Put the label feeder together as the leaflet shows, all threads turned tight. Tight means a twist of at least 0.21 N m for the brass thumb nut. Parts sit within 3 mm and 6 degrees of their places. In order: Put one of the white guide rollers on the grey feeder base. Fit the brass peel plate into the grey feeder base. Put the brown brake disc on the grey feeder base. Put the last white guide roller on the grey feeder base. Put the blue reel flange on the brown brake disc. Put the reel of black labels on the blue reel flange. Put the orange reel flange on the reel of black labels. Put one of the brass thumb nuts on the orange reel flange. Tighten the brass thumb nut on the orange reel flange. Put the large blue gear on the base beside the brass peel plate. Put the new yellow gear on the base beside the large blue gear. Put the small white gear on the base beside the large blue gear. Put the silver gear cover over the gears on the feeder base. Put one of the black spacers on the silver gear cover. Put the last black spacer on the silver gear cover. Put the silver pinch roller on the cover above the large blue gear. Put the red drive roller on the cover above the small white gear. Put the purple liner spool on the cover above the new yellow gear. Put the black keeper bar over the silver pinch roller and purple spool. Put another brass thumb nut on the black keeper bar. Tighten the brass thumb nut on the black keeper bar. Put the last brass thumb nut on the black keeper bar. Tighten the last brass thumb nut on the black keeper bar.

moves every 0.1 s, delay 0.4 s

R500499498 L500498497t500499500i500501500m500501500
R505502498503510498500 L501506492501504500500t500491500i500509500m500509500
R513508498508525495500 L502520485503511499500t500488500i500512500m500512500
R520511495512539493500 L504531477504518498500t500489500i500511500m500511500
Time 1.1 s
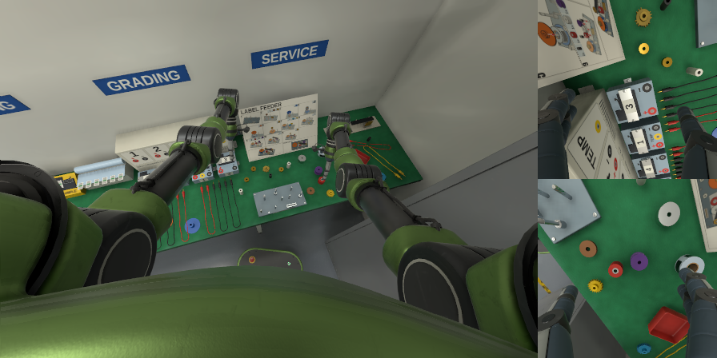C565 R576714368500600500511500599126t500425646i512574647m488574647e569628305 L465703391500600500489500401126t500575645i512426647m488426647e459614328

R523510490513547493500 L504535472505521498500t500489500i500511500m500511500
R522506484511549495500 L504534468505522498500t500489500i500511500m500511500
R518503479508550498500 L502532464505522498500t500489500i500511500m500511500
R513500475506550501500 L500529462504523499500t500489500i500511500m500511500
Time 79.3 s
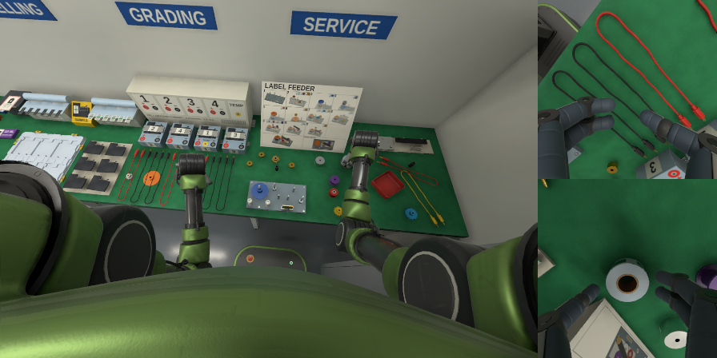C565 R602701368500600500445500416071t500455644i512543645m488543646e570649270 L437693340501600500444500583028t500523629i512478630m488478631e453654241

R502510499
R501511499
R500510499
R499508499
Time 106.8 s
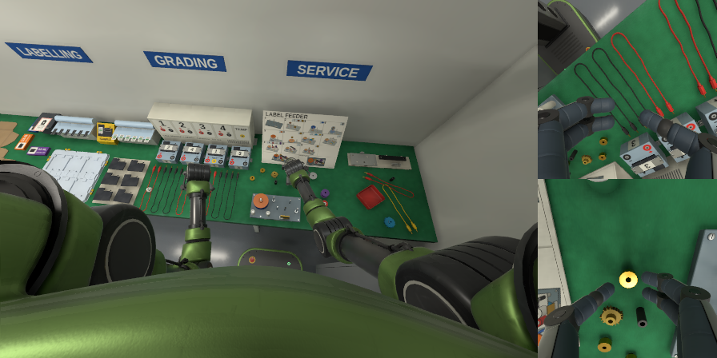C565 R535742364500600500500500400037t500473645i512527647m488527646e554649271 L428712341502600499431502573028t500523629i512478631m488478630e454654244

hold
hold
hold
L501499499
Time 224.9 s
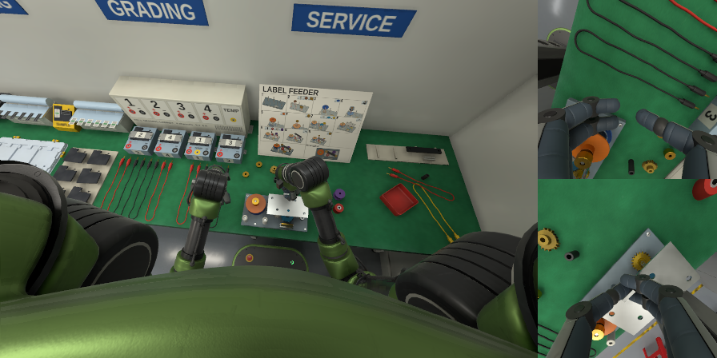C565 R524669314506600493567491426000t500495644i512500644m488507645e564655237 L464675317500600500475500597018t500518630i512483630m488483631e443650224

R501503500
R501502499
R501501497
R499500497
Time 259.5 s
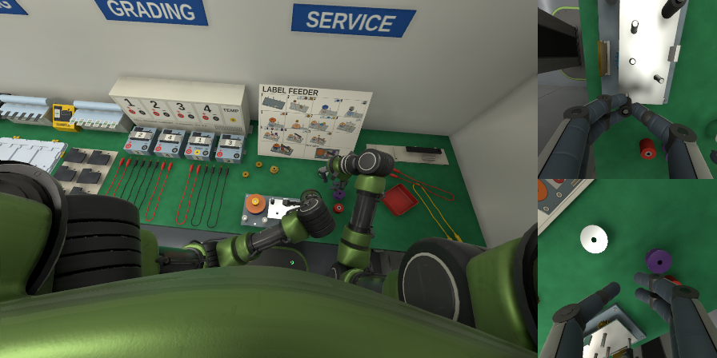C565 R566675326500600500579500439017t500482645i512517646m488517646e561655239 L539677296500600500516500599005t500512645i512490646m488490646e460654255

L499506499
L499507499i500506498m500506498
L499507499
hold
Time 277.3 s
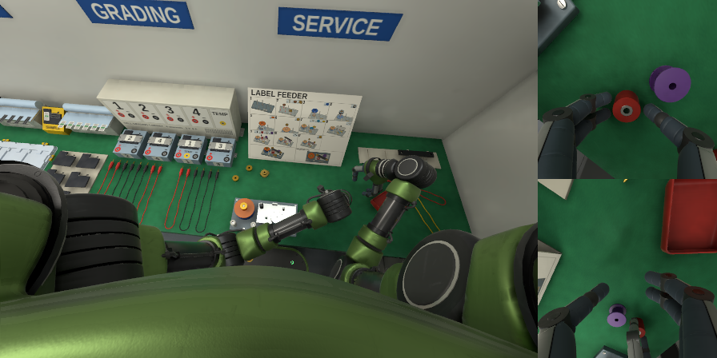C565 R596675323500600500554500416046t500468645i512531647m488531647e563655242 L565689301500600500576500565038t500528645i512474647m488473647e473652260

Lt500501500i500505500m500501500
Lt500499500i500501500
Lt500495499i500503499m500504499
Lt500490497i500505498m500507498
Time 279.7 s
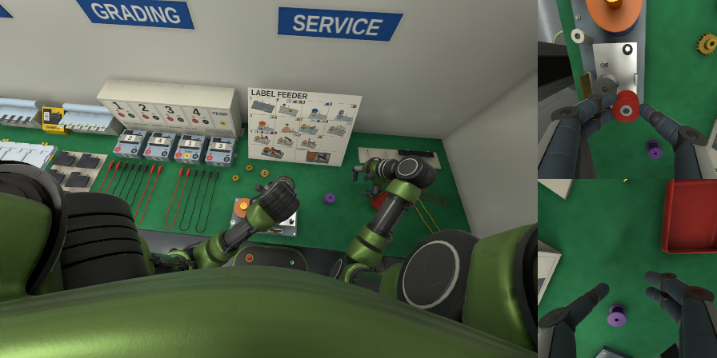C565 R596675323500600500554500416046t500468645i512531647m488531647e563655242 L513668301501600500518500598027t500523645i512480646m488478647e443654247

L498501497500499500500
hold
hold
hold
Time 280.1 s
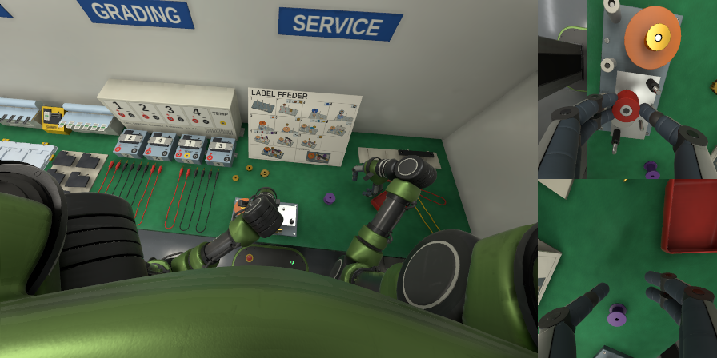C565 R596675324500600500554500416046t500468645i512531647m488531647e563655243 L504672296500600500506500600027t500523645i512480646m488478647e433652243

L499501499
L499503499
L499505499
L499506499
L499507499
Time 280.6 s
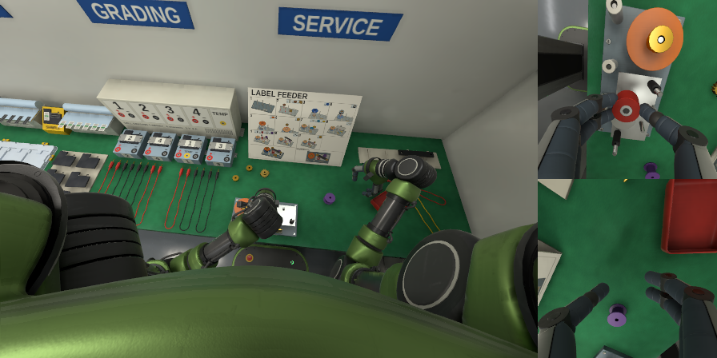C565 R596675324500600500554500416046t500468645i512531647m488531647e563655243 L504672296500600500506500600027t500523645i512480646m488478647e433652243

L499507499
L499506499
L500506499
L500506499
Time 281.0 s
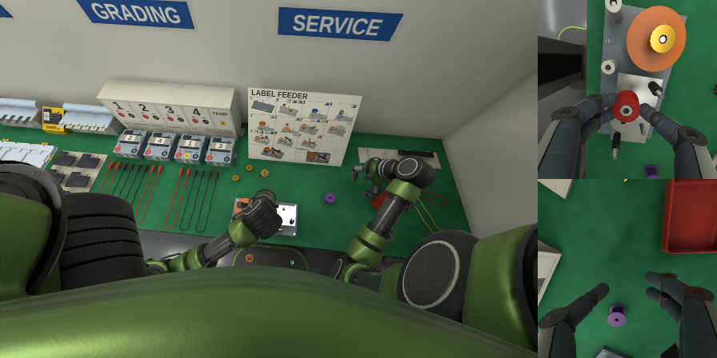C565 R596675324500600500554500416046t500468645i512531647m488531647e563655243 L503674296500600500506500600027t500523645i512480646m488478647e431652242

L500507499
L499507499
L499507499
L499506499
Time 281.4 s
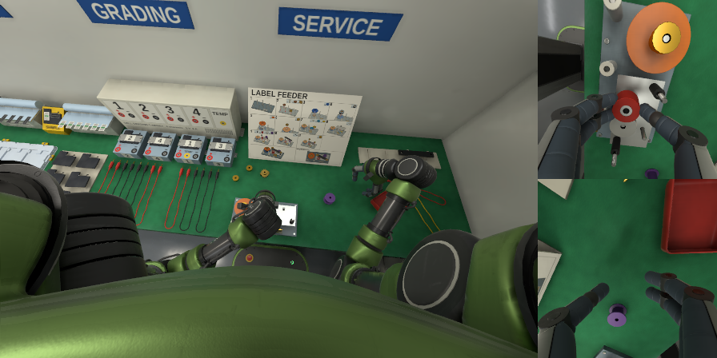C565 R596675324500600500554500416046t500468645i512531647m488531647e563655243 L503677296500600500506500600027t500523645i512480646m488478647e430652241

L500506499
L500506499
hold
L499502499
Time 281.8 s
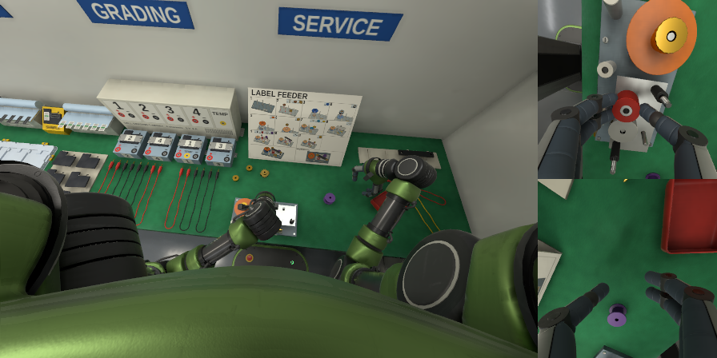C565 R596675324500600500554500416046t500468645i512531647m488531647e563655243 L503679296500600500506500600027t500523645i512480646m488478647e429651241

hold
hold
hold
hold
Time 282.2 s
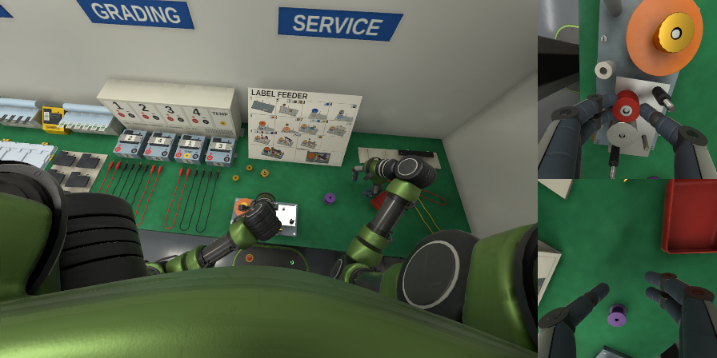C565 R596675324500600500554500416046t500468645i512531647m488531647e563655243 L503681296500600500506500600027t500523645i512480646m488478647e429651241

hold
L500500499
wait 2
R486494495500493500500t500496500i500505500m500504500 L500499499t500493498i500506498m500507498
R471490491500486500500 Lt500498500i500502500m500502500
R457490487500480500500i500504500 L500497500t500501500i500499500m500499500
R452495486500477500500 L500494500t500502500i500498500m500498500
R450505485500476501500 L499479502t500503500i500497500m500497500
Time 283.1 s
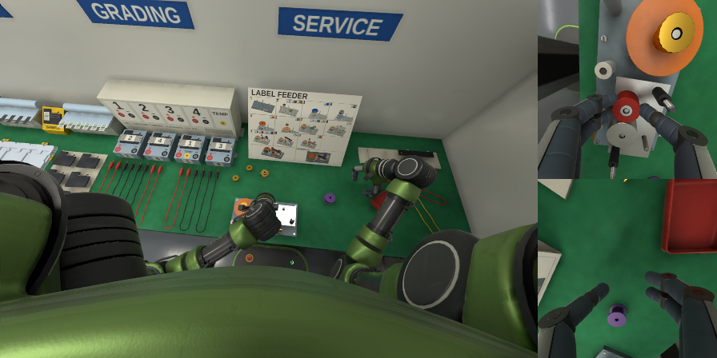C565 R595675323500600500556500417047t500467645i512531647m488531647e563655242 L503681296500600500506500600027t500523645i512479646m488478647e429651241

R453513486500477501500 L498464506500499500500t500503500i500497500m500497500
R463525489500482501500 L496456521500497500500i500497500m500497500
R475531492500487501500 L492459536500494500500i500497500
R487525495 L485469550500492501500
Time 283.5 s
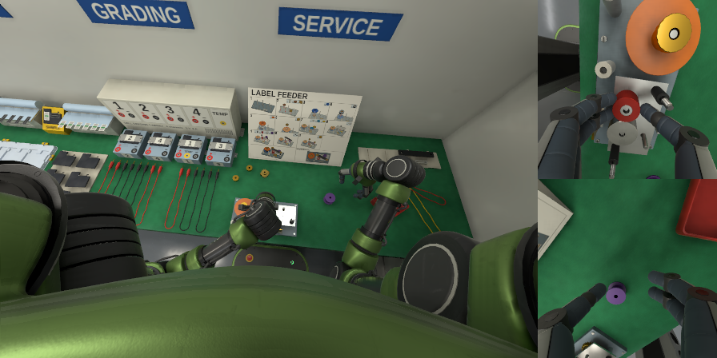C565 R580673319501600500575500434054t500464645i512535647m488535647e561655237 L504678296500600500506500600032t500525645i512477647m488476647e430651241

L478478556500490501500t500501500
L470488556500489501500i500499500
R500501500 L462494553501489500500
L454500546501489500500
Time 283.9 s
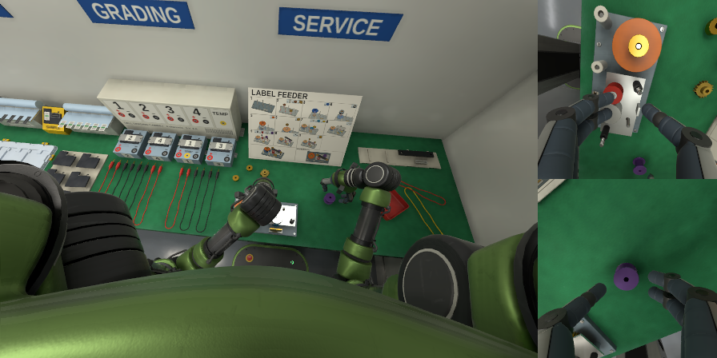C565 R569683316500600500586500449054t500464645i512535647m488535647e558654230 L500664309500600500499500600037t500527645i512474647m488473647e442654245

L448505540501489500500
L445513531501489501500
L445522524501490501500
L455532515501493501500
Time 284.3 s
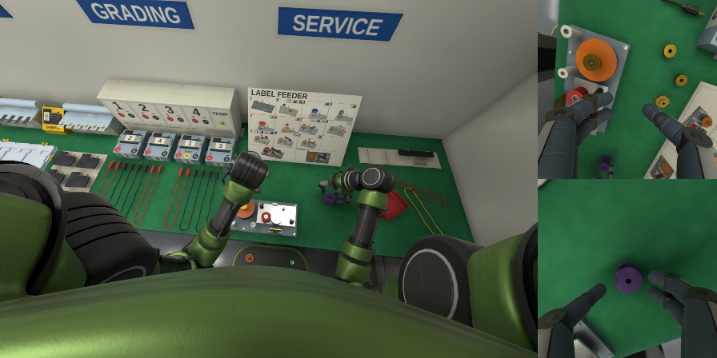C565 R569683316499600500586500449054t500464645i512535647m488535647e558654229 L487662327501600499486501599038t500528645i512473647m488473647e451655250

L467537508500495501500
L482529503
R500499499
hold
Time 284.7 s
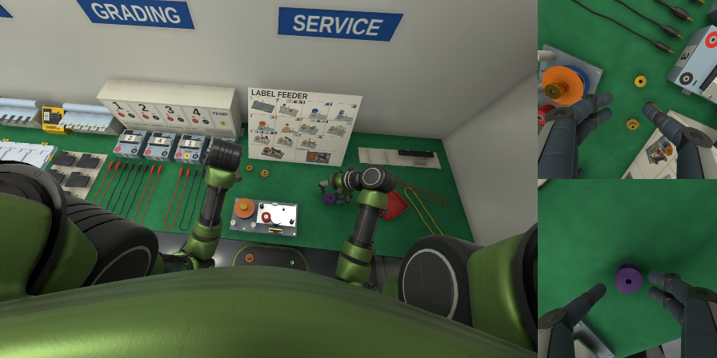C565 R569683316499600500586500449054t500464645i512535647m488535647e558654229 L470669336500600500475501597038t500528645i512473647m488473647e451655248

L500501499501500500500
hold
hold
R499506498501500499500
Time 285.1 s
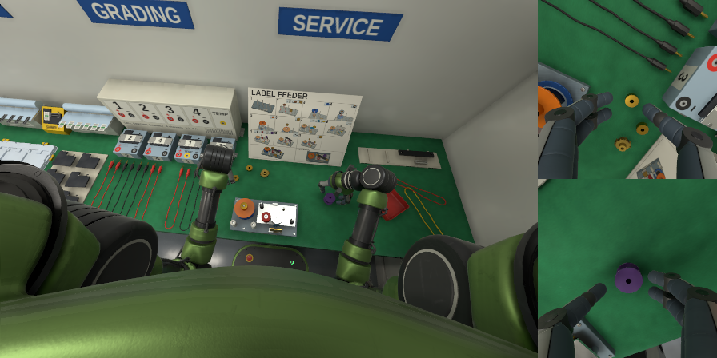C565 R569683316499600500586500449054t500464645i512535647m488535647e558654230 L467675337500600499473501596038t500528645i512473647m488473647e450654245

R499512498
R499514498
R500511499
R500507499
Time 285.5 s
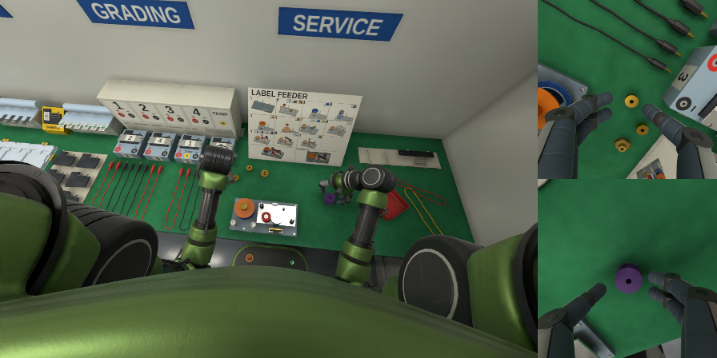C565 R569684316500600500586500449054t500464645i512535647m488535647e558654229 L467675337500600500473500596038t500528645i512473647m488473647e450654244

hold
hold
hold
Rt500504500i500496500m500496500
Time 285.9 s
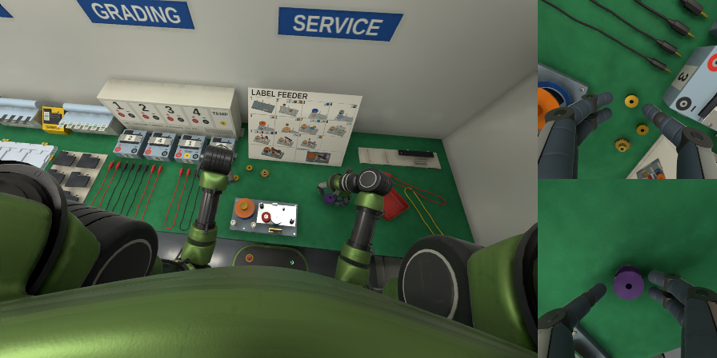C565 R569688316500600500586500449054t500464645i512535647m488535647e558654228 L467675337500600500473500596038t500528645i512473647m488473647e450654244

Rt500505500i500495500m500495500
Rm500495500
Rt500505500i500495500m500495500
Rt500504500i500495500m500495500
Rt500505500i500495500m500495500
Rt500504500i500495500m500495500
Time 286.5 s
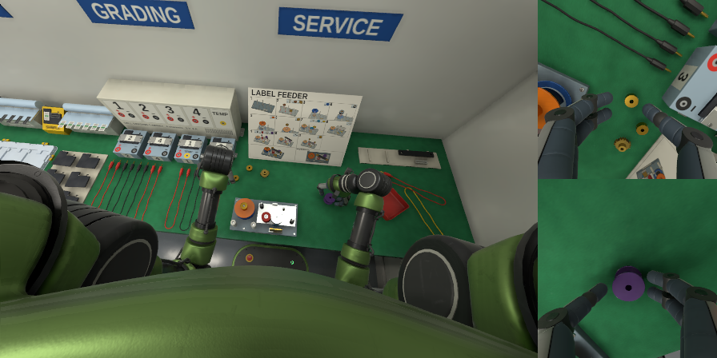C565 R569688316500600500586500449047t500467645i512532647m488531647e558654227 L467675337500600500473500596038t500528645i512473647m488473647e450654244

Rt500504500i500495500m500495500
Rt500501500i500499500m500499500
Rt500505499i500496499m500496499
Rt500511497i500493498m500493498
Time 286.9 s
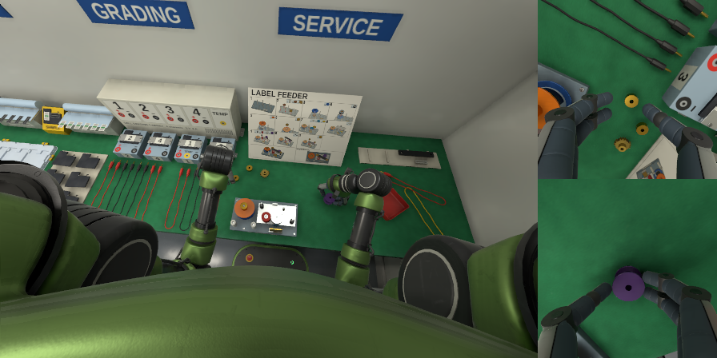C565 R569688316500600500586500449036t500473645i512526647m488525647e558654227 L467675337500600500473500596038t500528645i512473647m488473647e450654244

Rt500514496i500490497m500490497
R500496499t500512496
R498481499500499500500t500513496i500489497m500489497
R494464498500498500500
R482452495500494500500t500512497
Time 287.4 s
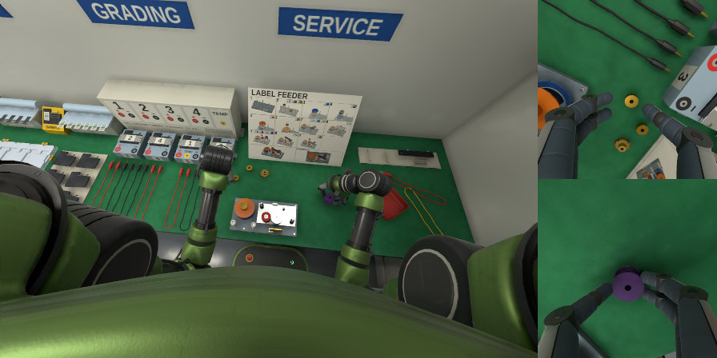C565 R569688316500600500586500449033t500475645i512525647m488525647e558654227 L467675337500600500473500596038t500528645i512473647m488473647e450654244

R469450491500490500500
R455459486500486500500
R445470484500483500500
R438484482499481500500
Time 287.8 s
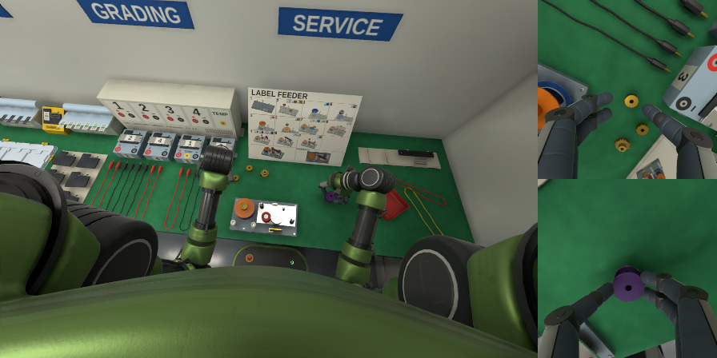C565 R565676315500600501588500453033t500475645i512525647m488524647e559654230 L467675337500600500473500596038t500528645i512473647m488473647e450654244

R435493481499480501500
R434500481499479501500
R436505481500480501500
R444511484500482501500
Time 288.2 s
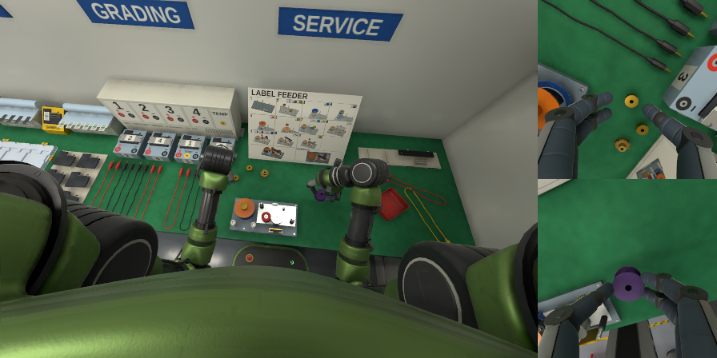C565 R546667310501600501596499471033t500475645i512525647m488524647e561654231 L467675337500600500473500596038t500528645i512473647m488473647e450654244

R457516487500486501500
R474513492
hold
hold
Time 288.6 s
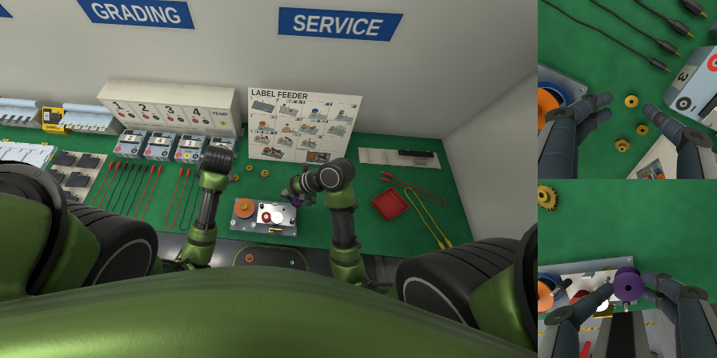C565 R525669305501600500600499494033t500475645i512525647m488524647e565654231 L467675337500600500473500596038t500528645i512473647m488473647e450654244

hold
hold
hold
hold
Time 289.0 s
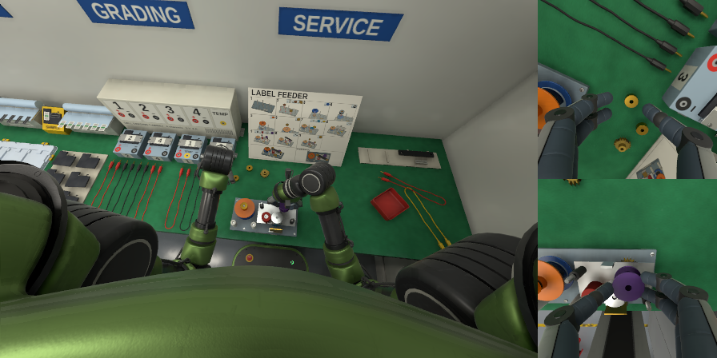C565 R521671303501600500600499499033t500475645i512525647m488524647e565654231 L467675337500600500473500596038t500528645i512473647m488473647e450654244

hold
R500500499
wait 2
R500501499
R501503499499499500500
R501505499
R501506499
R500506499
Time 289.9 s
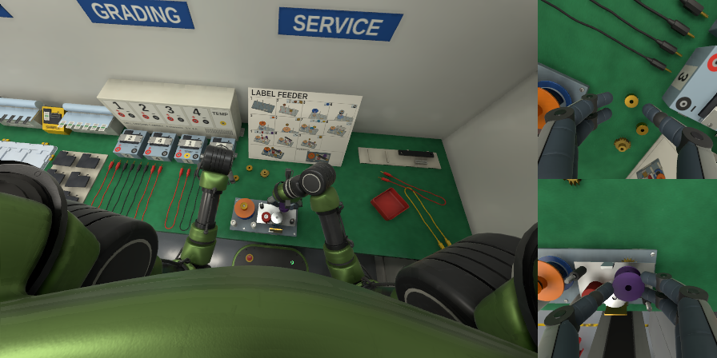C565 R521671304500600500600500499033t500475645i512525647m488524647e565654231 L467675337500600500473500596038t500528645i512473647m488473647e450654244

R500506499
R500506498
R500506498
R500507498
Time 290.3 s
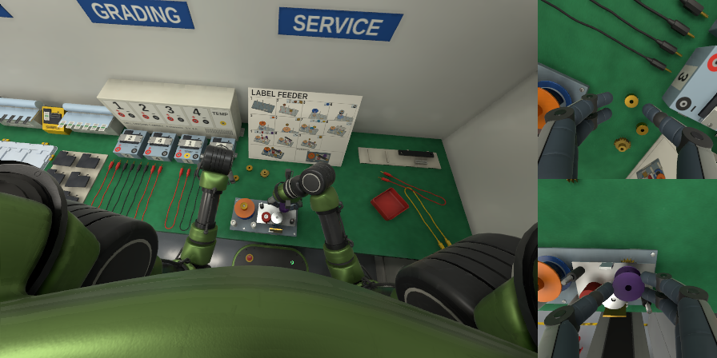C565 R521673303500600499600500500033t500475645i512525647m488524647e566654231 L467675337500600500473500596038t500528645i512473647m488473647e450654244

R500507499
R500507499
R500507499
R500506499
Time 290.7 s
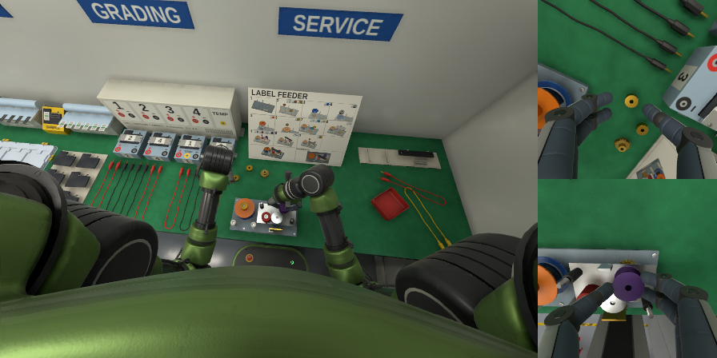C565 R521676303500600499600500500033t500475645i512525647m488524647e566654229 L467675337500600500473500596038t500528645i512473647m488473647e450654244

R500506499
R500506499
R500505499
R500503499
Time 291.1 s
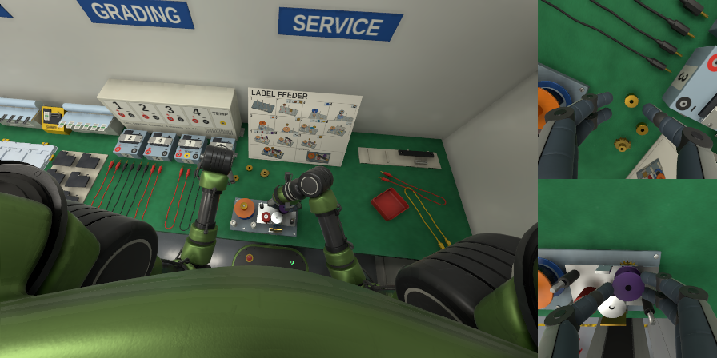C565 R521678303500600499600500500033t500475645i512525647m488524647e566654228 L467675337500600500473500596038t500528645i512473647m488473647e450654244

hold
hold
Rt500508498i500492498m500492498
R501499500t500502500i500498500m500498500
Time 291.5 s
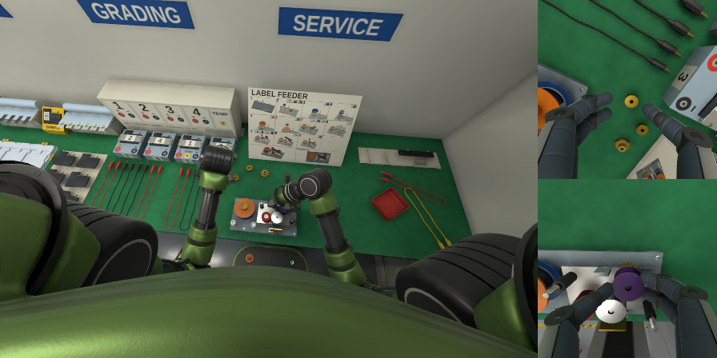C565 R521680303500600499600500500033t500475645i512525646m488524647e567654228 L467675337500600500473500596038t500528645i512473647m488473647e450654244

R501497500t500499500i500501500m500501500
R502494500t500498500i500502500m500502500
R506481502500502500500t500497500i500504500m500504500
R514469505500504500500t500497500i500504500m500504500
R530466513500509500500
R546473519500514500500i500502500m500503500
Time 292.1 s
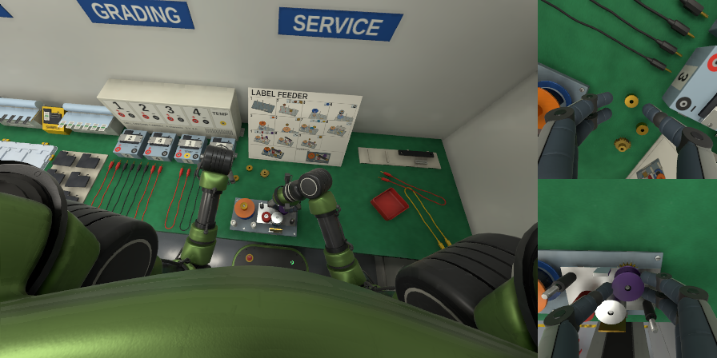C565 R521680303500600499600500500037t500472645i512526647m488526647e566654228 L467675337500600500473500596038t500528645i512473647m488473647e450654244

R557483524500518500500t500499500
R562490526500519500500i500501500
R563496526500519499500t500499500
R563498527500519499500
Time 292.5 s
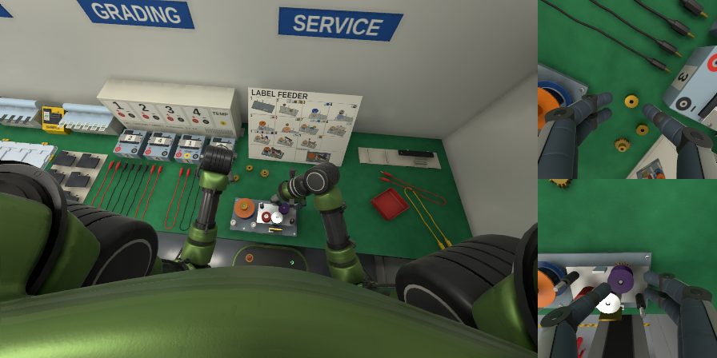C565 R530670307500600499600500491043t500469645i512530647m488529647e564654232 L467675337500600500473500596038t500528645i512473647m488473647e450654244

R563500526500520499500
R563500527500520499500
R563500527500520499500
R563500527500519499500
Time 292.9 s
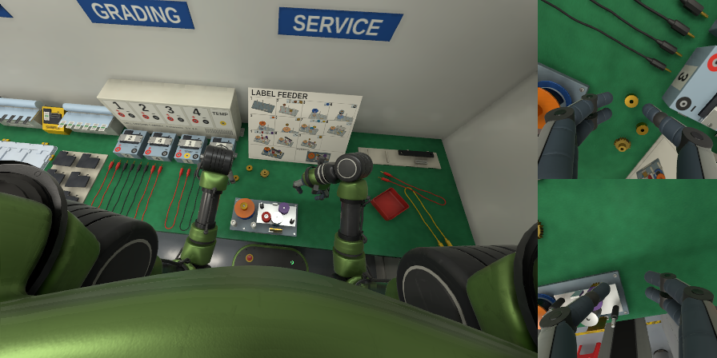C565 R551667316499600499595501468045t500469645i512530647m488531647e562655237 L467675337500600500473500596038t500528645i512473647m488473647e450654244

R564500527501519499500
R564500527501519498500
R563500527501520498500
R563500527500520499500
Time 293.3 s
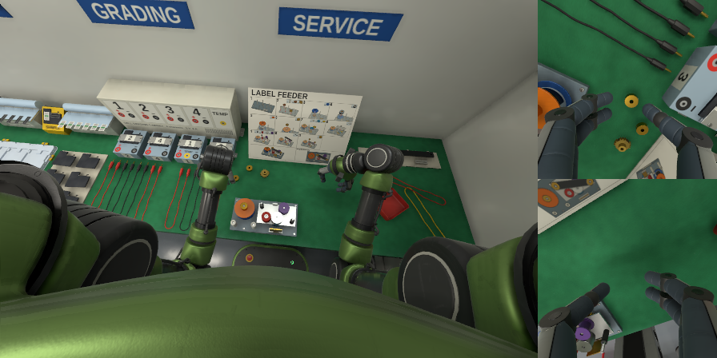C565 R571667325499600499586501449045t500468645i512530647m488531647e564654246 L467675337500600500473500596038t500528645i512473647m488473647e450654244

R563499527500520499500
R563499527500519499500
R563499527501519499500
R562500527501519499500
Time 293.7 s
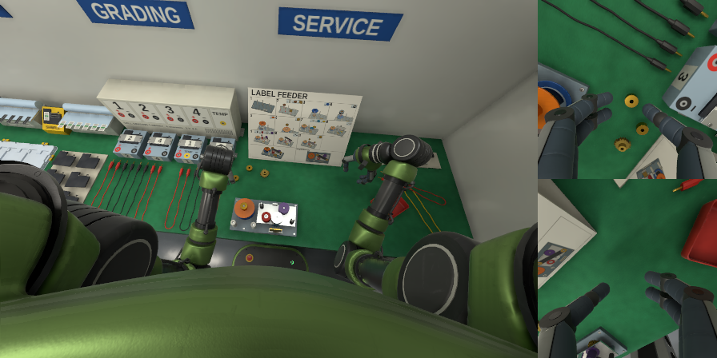C565 R595667335499600500570500428045t500468645i512530647m488531647e571653257 L466675337500600500473500596038t500528645i512473647m488473647e450654244

R562500527500520499500
R562499527500520499500
R562499527500520499500
R562499527501519499500
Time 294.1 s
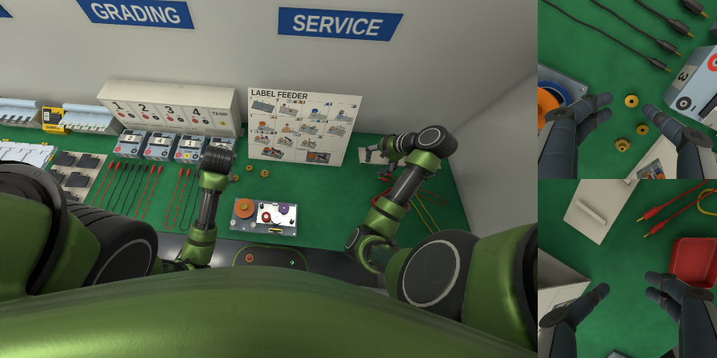C565 R615667343499600499554500416045t500468645i512530647m488531647e581649267 L466675337500600500473500596038t500528645i512473647m488473647e449654244

R562500528501519499500
R562501528501519499500
R562505527501519499500
R560511527500519498500
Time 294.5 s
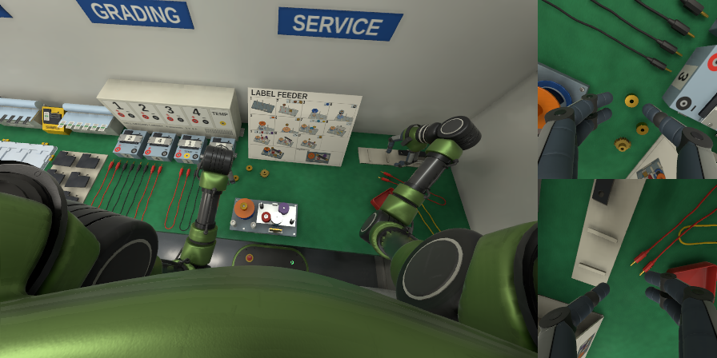C565 R637667352499600499532500405045t500468645i512530647m488531647e593642276 L466675337500600500473500596038t500528645i512473647m488473647e449654243

R556522525500518498500
R549532522501516498500
R534539515501511499500
R519539509501507499500
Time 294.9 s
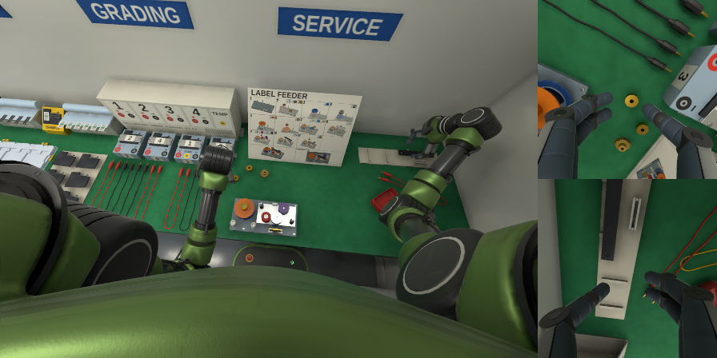C565 R662669363499600500507500400045t500468645i512530647m488531647e605631285 L466675337500600500473500596038t500528645i512473647m488473647e449654243

R507527503
R501513501
hold
hold
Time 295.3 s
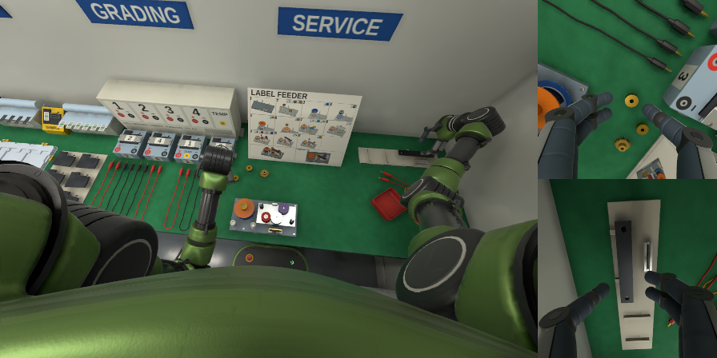C565 R675680369499600499493499400045t500468645i512530647m488531647e613620291 L466675336500600500473500596038t500528645i512473647m488473647e449654243

hold
hold
R499499499
hold
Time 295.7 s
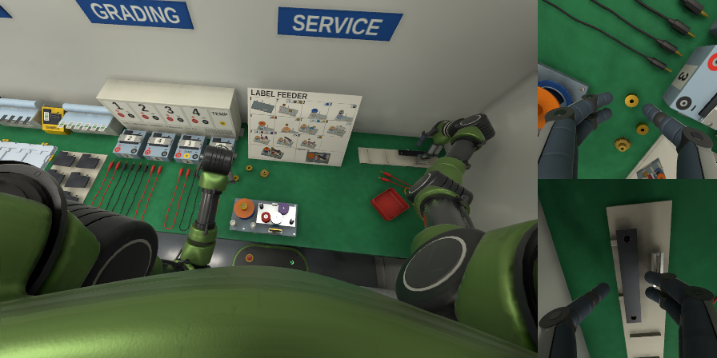C565 R676685369500600500491500400045t500468645i512530647m488531647e614620291 L466675336500600500473500596038t500528645i512473647m488473647e449654243

R498498499
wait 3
Rt500503500i500497500m500497500
Rt500504499m500497499
Rt500503500m500497500
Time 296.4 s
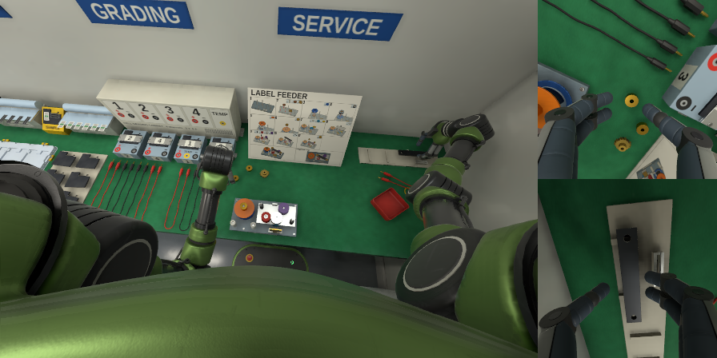C565 R676685369500600500491500400044t500469645i512530647m488530647e613620291 L466675337500600500473500596038t500528645i512473647m488473647e449654243

Rt500504499i500497499m500496499
R499499499t500499500i500499500m500500501
R496501497t500500501m500499500
R494503495
R494506495
R496509497500500499500
R499509499
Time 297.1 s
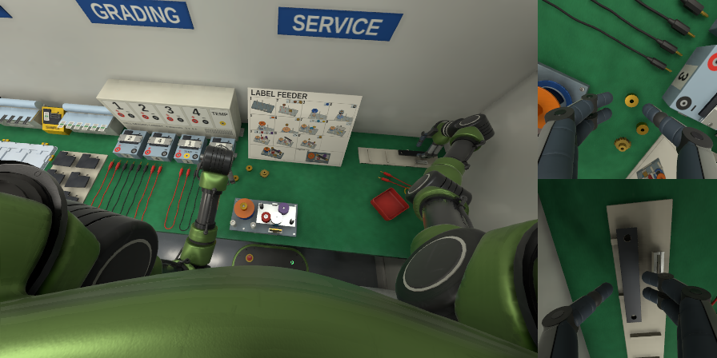C565 R676685369500600500491500400038t500472645i512527646m488527647e613620291 L466675337500600500473500596038t500528645i512473647m488473647e449654243

R499508499
hold
hold
hold
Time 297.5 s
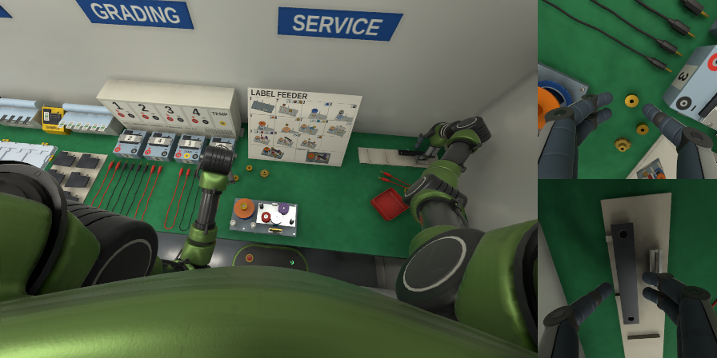C565 R675688368500600500491500400038t500472646i512527647m488527647e612622290 L466675337500600500473500596038t500528645i512473647m488473647e449654243

Rt500505499i500496500m500496500
Rt500506499i500495500m500495500
Rt500506500i500495500
Rt500505500i500495500m500495500
Rt500504500i500495500m500495500
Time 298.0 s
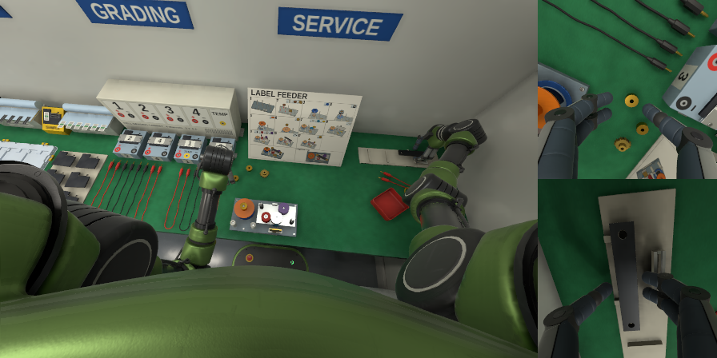C565 R675689368500600500491500400038t500472646i512527647m488527647e612622290 L466675337500600500473500596038t500528645i512473647m488473647e449654243

Rt500505500i500495500m500495500
Rt500501500i500499500m500498500
Rt500505498i500497499m500497499
Rt500510496i500493497m500493497
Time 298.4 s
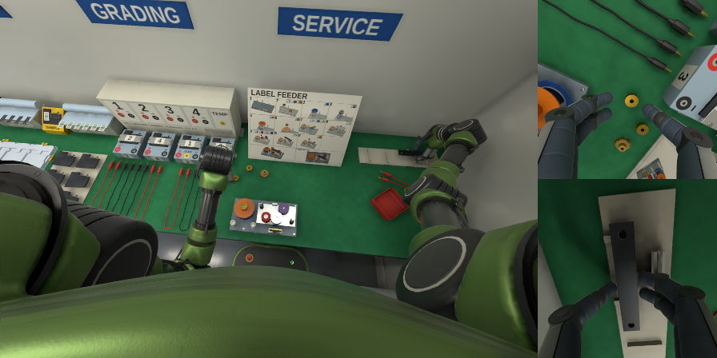C565 R675690368500600500491500400025t500479646i512521647m488521647e612622290 L466675337500600500473500596038t500528645i512473647m488473647e449654243

Rt500514494i500490496m500490496
R499497498
R498488494500501500500t500512496i500490497
R497480486500502500500m500490497
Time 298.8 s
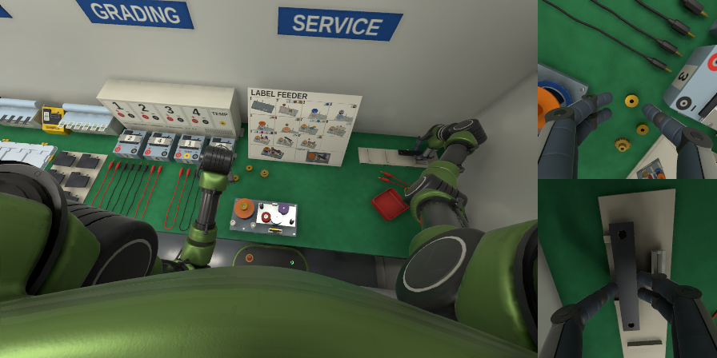C565 R675690368500600500491500400022t500480645i512520647m488520647e612622290 L466675337500600500473500596038t500528645i512473647m488473647e449654243

R494480472500504500500
R492486459500506500500
R490493454500507501500
R492496458500506500500
